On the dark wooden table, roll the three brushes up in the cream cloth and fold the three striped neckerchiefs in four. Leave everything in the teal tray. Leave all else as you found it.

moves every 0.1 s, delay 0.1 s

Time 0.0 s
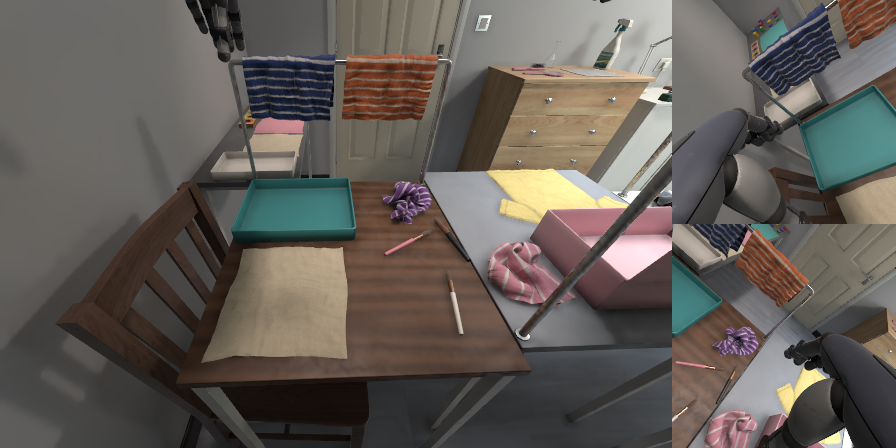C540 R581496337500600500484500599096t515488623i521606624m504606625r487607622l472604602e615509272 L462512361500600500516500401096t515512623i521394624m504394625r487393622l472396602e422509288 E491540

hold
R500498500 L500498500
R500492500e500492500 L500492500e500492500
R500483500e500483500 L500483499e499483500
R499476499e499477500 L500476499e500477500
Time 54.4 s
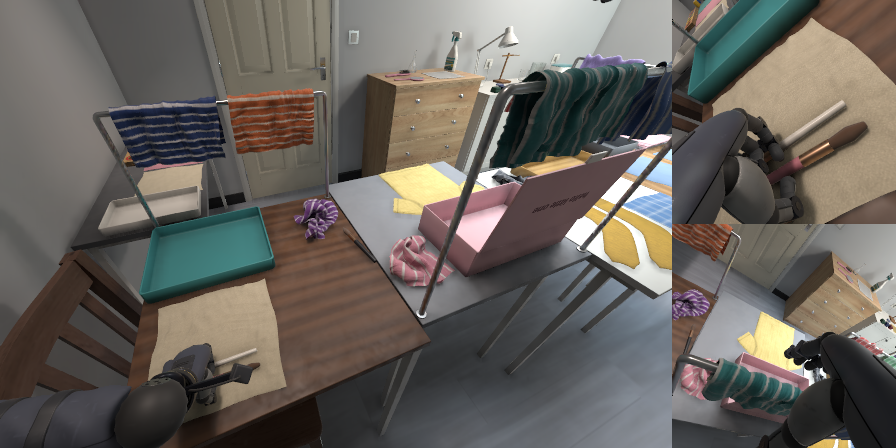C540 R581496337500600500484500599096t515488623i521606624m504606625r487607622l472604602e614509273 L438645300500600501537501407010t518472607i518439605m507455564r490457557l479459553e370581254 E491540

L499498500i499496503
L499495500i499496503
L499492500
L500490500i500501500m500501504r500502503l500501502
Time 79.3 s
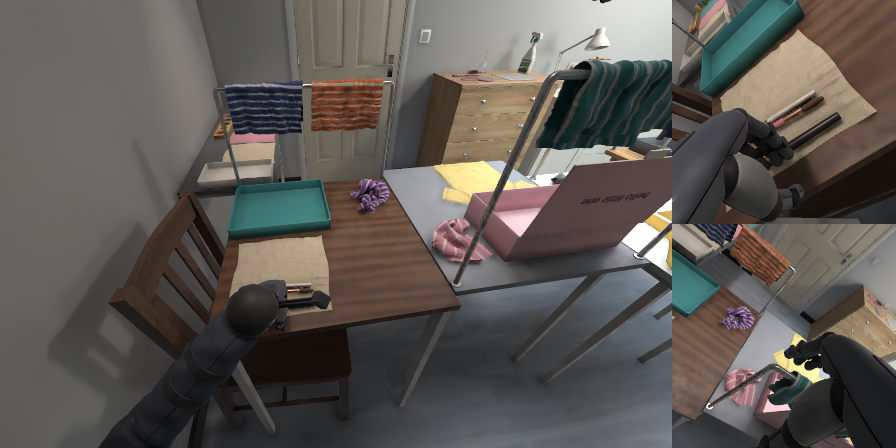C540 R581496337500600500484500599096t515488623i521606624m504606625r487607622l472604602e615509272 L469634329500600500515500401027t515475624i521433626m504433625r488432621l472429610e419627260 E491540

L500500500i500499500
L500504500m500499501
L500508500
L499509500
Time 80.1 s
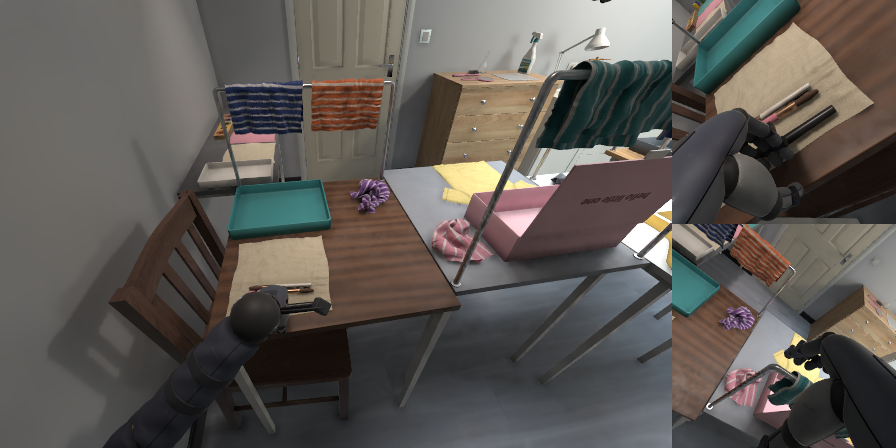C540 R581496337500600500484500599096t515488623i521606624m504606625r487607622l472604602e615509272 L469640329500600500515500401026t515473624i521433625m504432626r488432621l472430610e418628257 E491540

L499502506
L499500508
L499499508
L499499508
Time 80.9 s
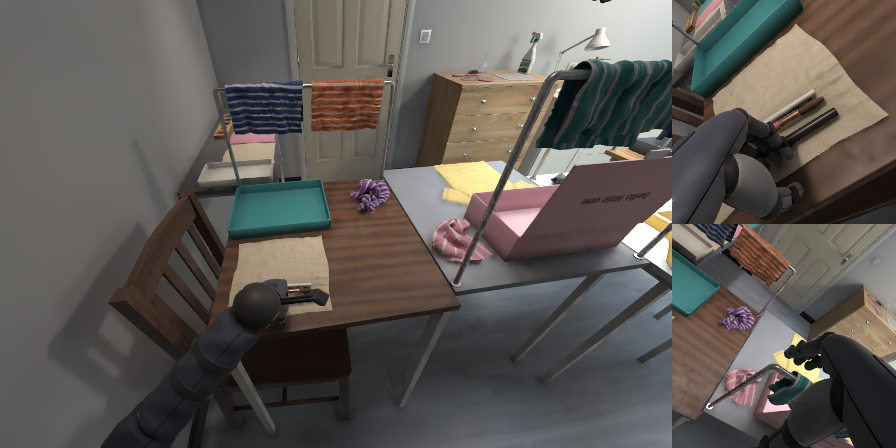C540 R581496337500600500484500599096t515488623i521606624m504606625r487607622l472604602e615509273 L468640335500600500515500401026t515473624i521433625m504432626r488432621l472430610e419627259 E491540

L499500508
L499500507
L499500507
L498500508
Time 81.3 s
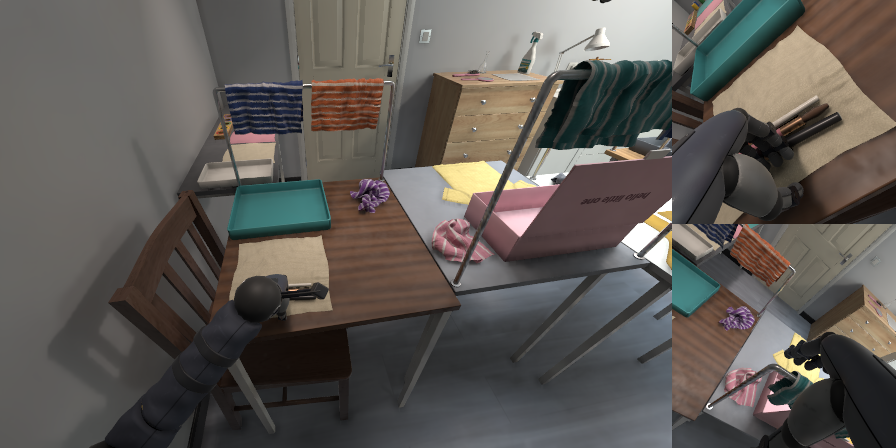C540 R581496337500600500484500599096t515488623i521606624m504606625r487607622l472604602e615509272 L468640338500600500515500401026t515473624i521433625m504433626r488432621l472430610e419626261 E491540

L498500508
L499500508
L499499506
L499494501m500500499
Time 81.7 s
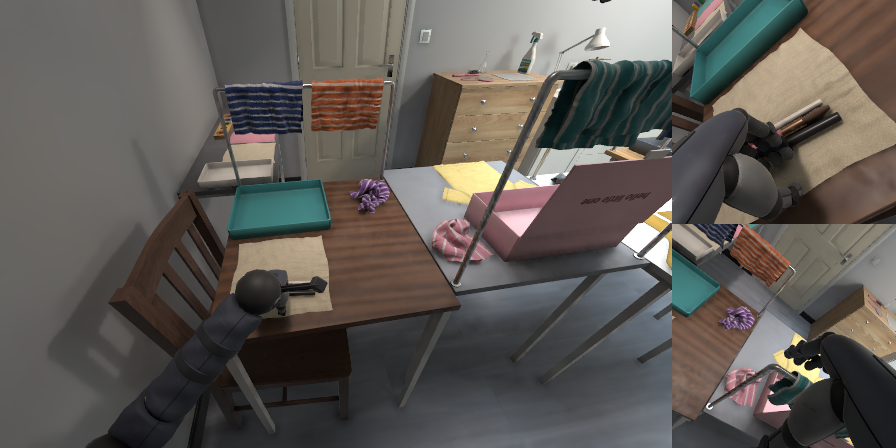C540 R581496337500600500484500599096t515488623i521606624m504606625r487607622l472604602e615509272 L467640341500600500515500401026t515473624i521433625m504433626r488432621l472430610e420625263 E491540

L498489496
L498486493
L495487493500501500500t500501500m500499500
L481490493499507500500m500499501
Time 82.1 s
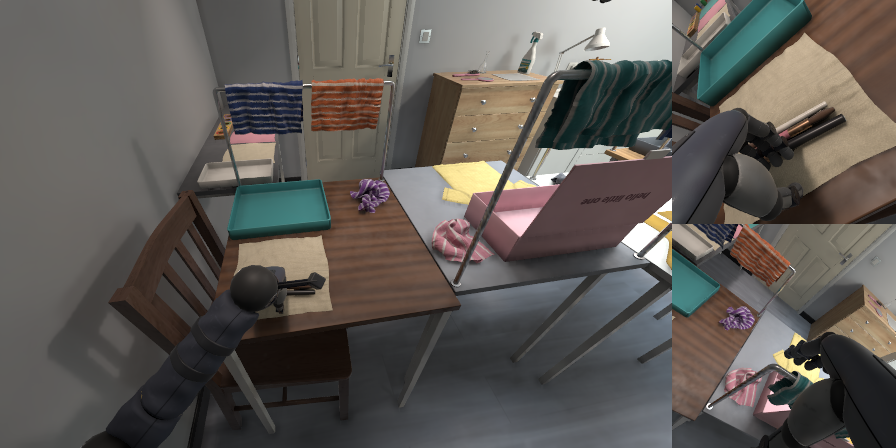C540 R581496337500600500484500599096t515488623i521606624m504606625r487607622l472604602e615509272 L467636340500600501515501401026t515474624i521432625m504433625r488432621l472430610e420625264 E491540

L466493493499512500500i500499500m500499501r499499500l500499500e463492486
L458495492500515500500t500501500e455489480
L457495491500516500500t500501500i500498500m500499500
L458495491500516500500t500501500i500499500r500499500
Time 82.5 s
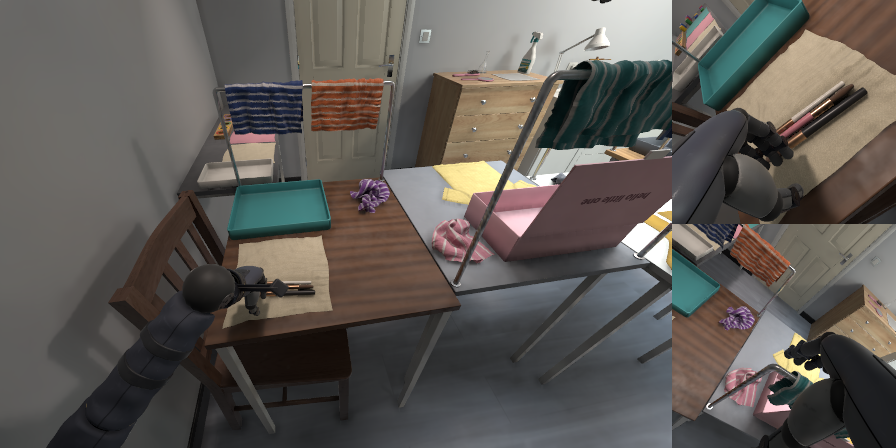C540 R581496337500600500484500599096t515488623i521606624m504606625r487607622l472604602e615509272 L452633336500600500497500400028t515475624i521432625m504431626r487431621l472429610e407622259 E491540

L462495493500514500500
L476497496500509500500
hold
L499500500
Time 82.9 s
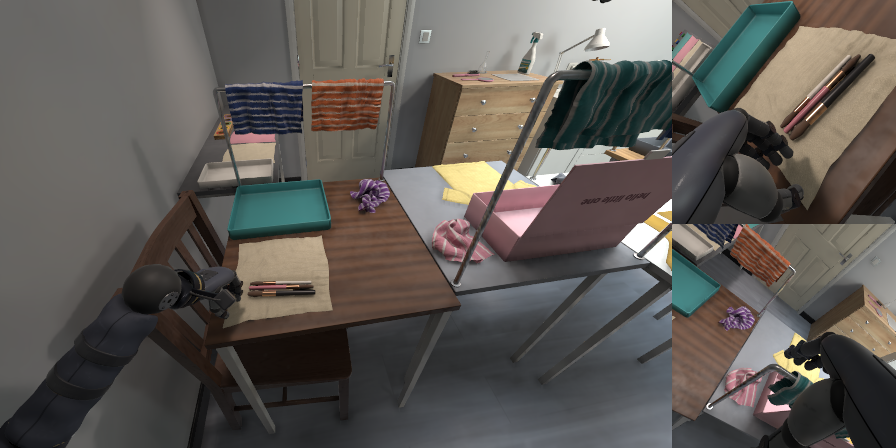C540 R581496337500600500484500599096t515488623i521606624m504606625r487607622l472604602e615509273 L439631334500600500480500402030t515475624i521431625m504431625r487430621l472429610e393616250 E491540

hold
hold
R498500500
R496501502500500501500
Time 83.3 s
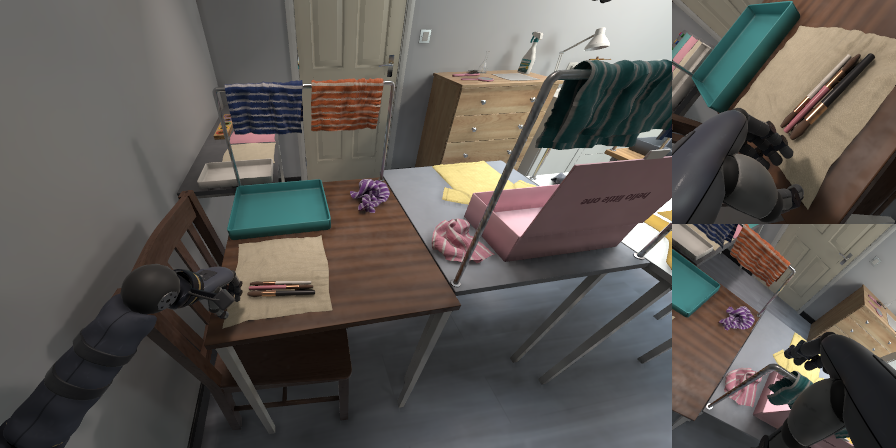C540 R581496337500600500484500599096t515488623i521606624m504606625r487607622l472604602e615509272 L439631334500600500480500402030t515475624i521431625m504431625r487430621l472429610e392616250 E491540

R493504505500501503500
R489506508499501505500
R485508510499501507500
R480509511498502509500
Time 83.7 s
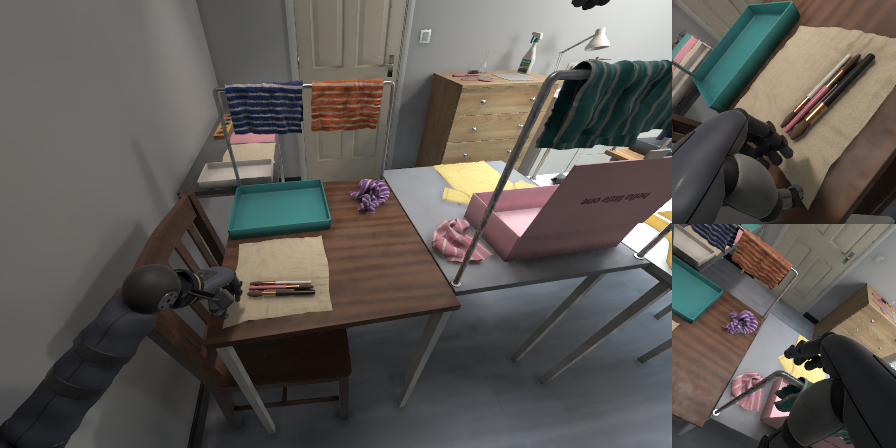C540 R577498340495600499485500599096t515488623i521606624m504606625r487607622l472604602e614510274 L439631334500600500480500402030t515475624i521431625m504431625r487430621l472429610e392616250 E491540

R476511513498503511500
R472513514497503513500
R469516515495504515500
R466517515494505517500
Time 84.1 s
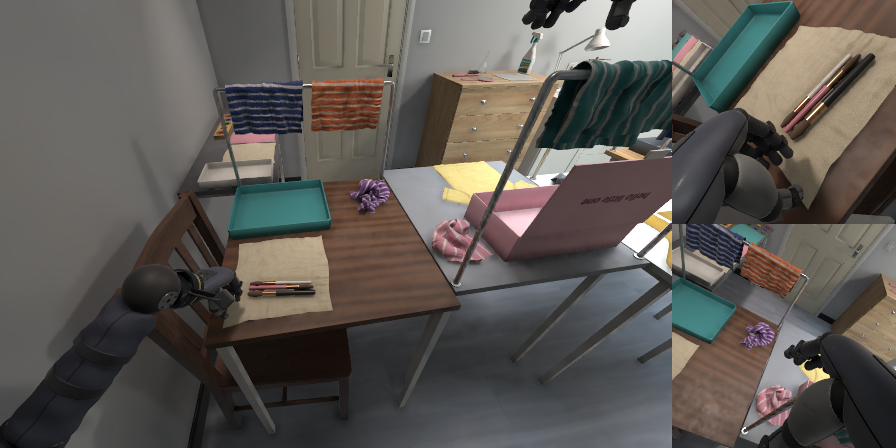C540 R565503346477597496489502599096t515488623i521606624m504606625r487607622l472604602e614512277 L439631334500600500480500402030t515475624i521431625m504431625r487430621l472429610e392616250 E491540

R462518515493505519500
R459519513490506521500
R458521512487507523500
R456521511485508525500
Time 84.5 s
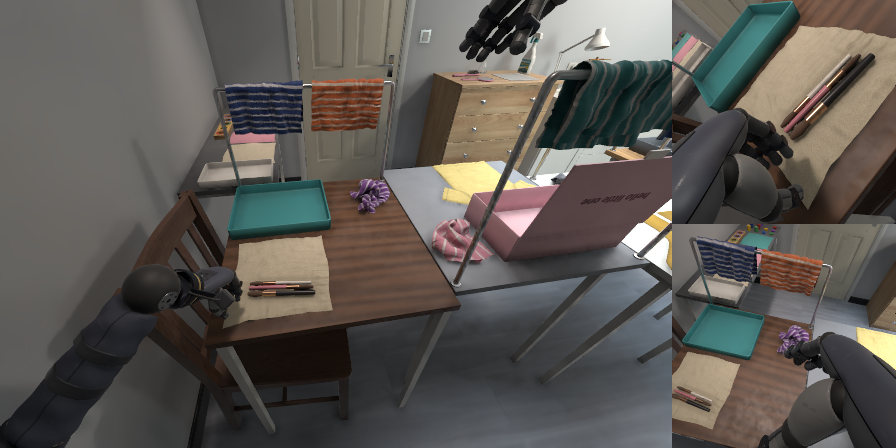C540 R547511351450586487496513599096t515488623i521606624m504606625r487607622l472604602e613516283 L439631334500600500480500402030t515475624i521431625m504431625r487430621l472429610e392616250 E491540

R456521509482509526500
R456520507479510527500
R457520506475511528500e500521515
R459520506471512529500e500524515
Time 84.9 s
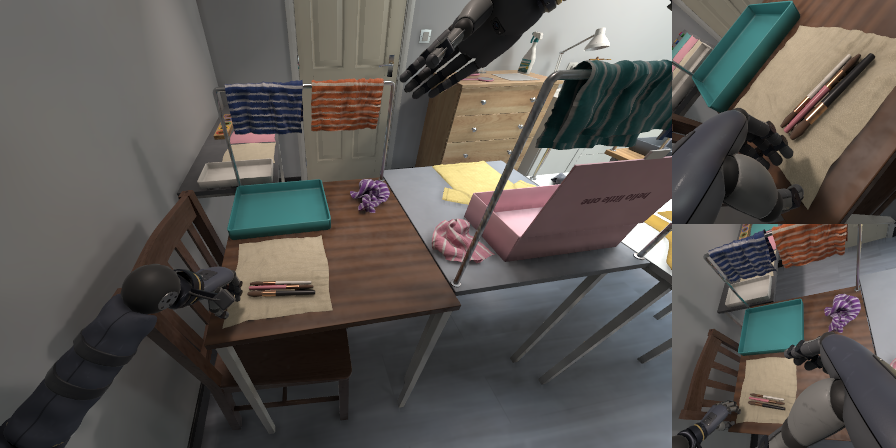C540 R527519355420554475499540592096t515488623i521606624m504606625r487607622l472604602e612522289 L439631334500600500480500402030t515475624i521431625m504431625r487430621l472429610e392616250 E491540

R461520506467514529500e500525514
R464520505464514529500e500525512
R468521505460514529500e500526511
R472522506456515528500e500527510
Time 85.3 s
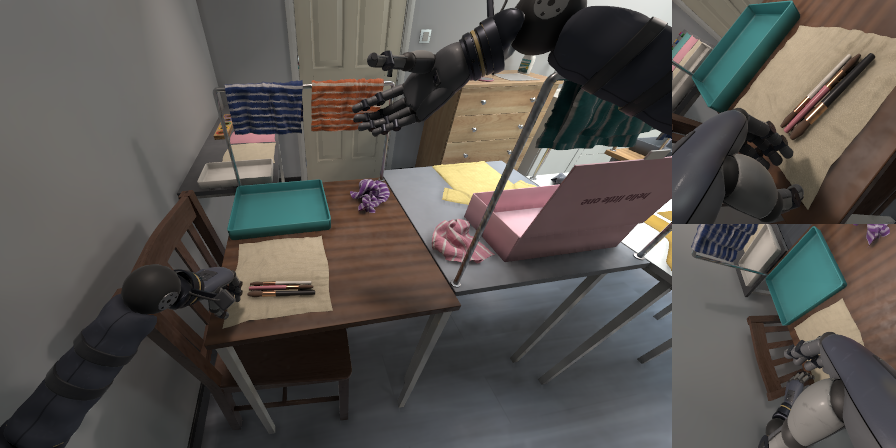C540 R510526357402502479489578562096t515488623i521606624m504606625r487607622l472604602e612532296 L439631334500600500480500402030t515475624i521431625m504431625r487430621l472429610e392616250 E491540

R477524507453515527500e500528509
R481527508450515527500e500528507
R485530509447515527500e500530506
R488534510445514527500e501530504
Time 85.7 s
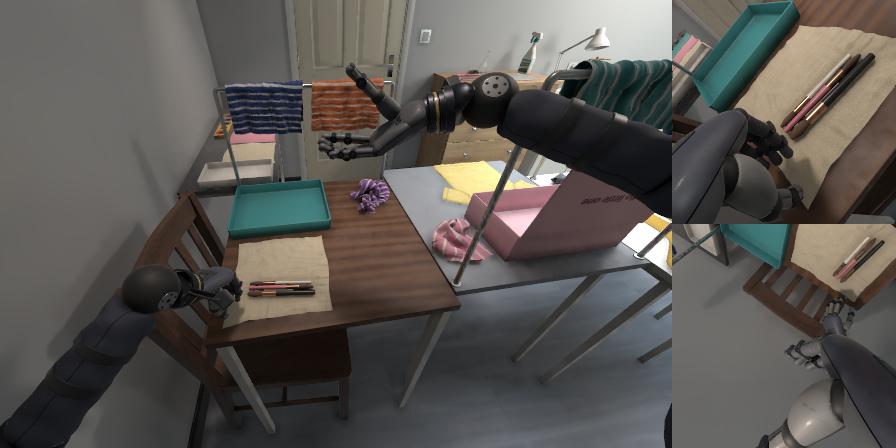C540 R500535362410460517460592503096t515488623i521606624m504606625r487607622l472604602e612544299 L439631334500600500480500402030t515475624i521431625m504431625r487430621l472429610e392616250 E491540

R490536510443514527500e499530504
R490538511442515528500e496533504
R490538511442516529500
R491534512446517530500
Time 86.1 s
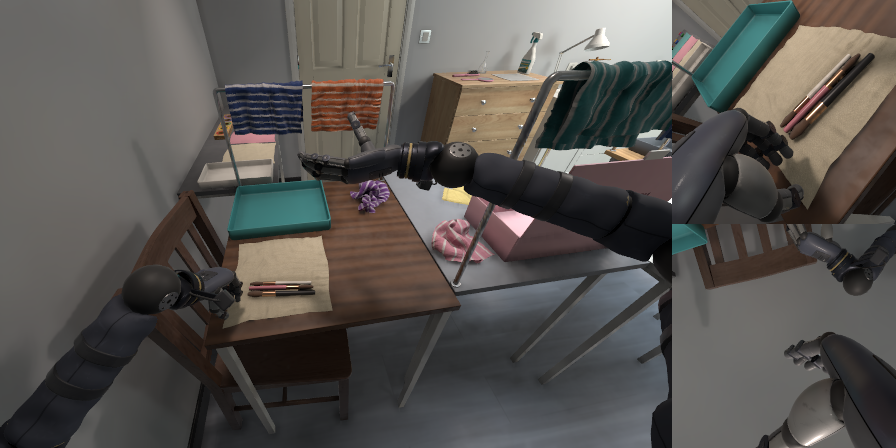C540 R496551369437466570424545453096t515488623i521606624m504606625r487607622l472604602e611558302 L439631334500600500480500402030t515475624i521431625m504431625r487430621l472429610e392616250 E491540

R492530512452517528500
R492526511458518525500
R494523511463518522500e483526508
R495523508467518520500e483525507
